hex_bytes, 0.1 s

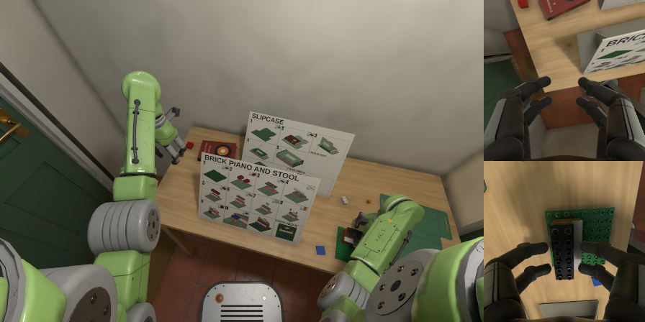R 444 808 220, 0 100 1, -36 1 -93, 42, tips 18 -29 130, 18 29 130, -18 29 130, -18 -28 130. L -237 558 417, 0 100 0, 87 0 -49, 41, tips 19 28 146, 18 -29 147, -18 -28 146, -18 28 146. Base. Head 0 55. Camera 863, 0 82 57, 100 0 0

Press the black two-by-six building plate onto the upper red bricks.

8087FF7B6800800800AAF800800800800800800800800800800800800800800800800800800AC4800800800800800800800800800800800800800800800800800
